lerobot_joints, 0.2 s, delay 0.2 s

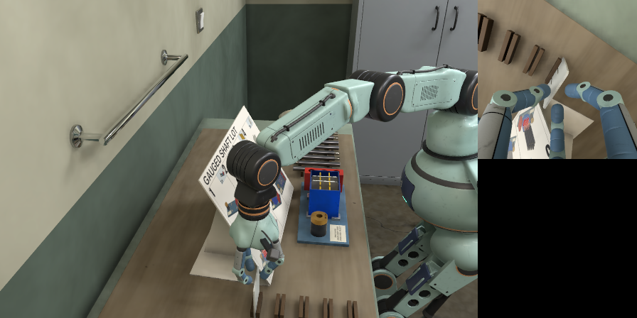R joints -49 67 31 -6 77 50, 453 530 111, 1 0 -100, 100 0 1, 24, tips 0 -19 146, 17 10 146, -18 10 146. Torso joints 280. Base. Camera 351 1222 750, 16 -87 -47, -99 -16 -3
{"j1.pos": -48.7, "j2.pos": 67.0, "j3.pos": 31.2, "j4.pos": -6.3, "j5.pos": 76.7, "j6.pos": 49.9, "grip.pos": 17, "thumb_x.pos": 0.0, "thumb_y.pos": -18.9, "thumb_z.pos": 146.3, "index_x.pos": 17.4, "index_y.pos": 10.1, "index_z.pos": 146.2, "middle_x.pos": -17.8, "middle_y.pos": 10.4, "middle_z.pos": 146.2, "t1.pos": 279.8, "forward.pos": 0.0, "left.pos": 0.0, "turn_left.pos": 0.0}

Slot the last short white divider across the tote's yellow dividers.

{"j1.pos": -48.6, "j2.pos": 68.1, "j3.pos": 31.2, "j4.pos": -6.3, "j5.pos": 75.7, "j6.pos": 49.9, "grip.pos": 9, "thumb_x.pos": 0.0, "thumb_y.pos": -12.5, "thumb_z.pos": 146.4, "index_x.pos": 11.5, "index_y.pos": 7.1, "index_z.pos": 146.3, "middle_x.pos": -12.2, "middle_y.pos": 7.4, "middle_z.pos": 146.2, "t1.pos": 279.8, "forward.pos": -0.2, "left.pos": 0.2, "turn_left.pos": 0.0}
